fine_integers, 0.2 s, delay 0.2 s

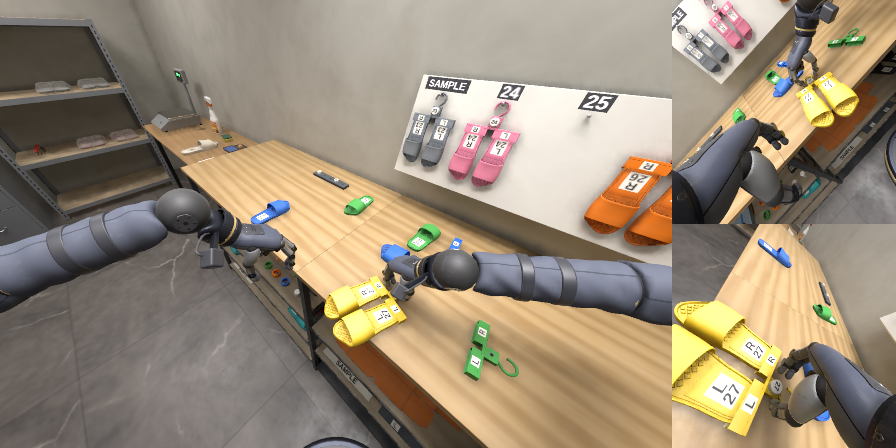R 475 -168 32, 1 -4 -100, 92 40 0, 38, tips 15 20 124, 24 74 126, 6 73 125, -10 40 67, -21 39 60. L 465 138 133, 0 0 -100, -50 87 0, 61, tips 15 -9 124, 24 -84 125, 6 -85 125, -10 -40 66, -22 -39 60. Base. Head -1 40. Camera 135 -1 543, 77 -1 -64, -2 -100 0
47484,-16795,3194,17082,25974,-425,3825,1465,2018,12384,2365,7358,12554,595,7327,12512,-981,4005,6655,-2130,3921,6000,46481,13758,13326,8041,-30329,-14,6055,1486,-882,12420,2353,-8421,12545,603,-8452,12547,-982,-3987,6594,-2155,-3882,5972,0,0,0,-174,6970

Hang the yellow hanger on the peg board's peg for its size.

47507,-16777,1428,17066,25968,-393,3868,1450,1997,12383,2415,7411,12481,593,7345,12518,-989,3999,6595,-2104,3924,6009,46464,13767,13335,8041,-30330,-11,6048,1440,-960,12423,2404,-8370,12535,607,-8434,12545,-985,-3993,6598,-2140,-3963,5932,1,0,-1,-171,6970
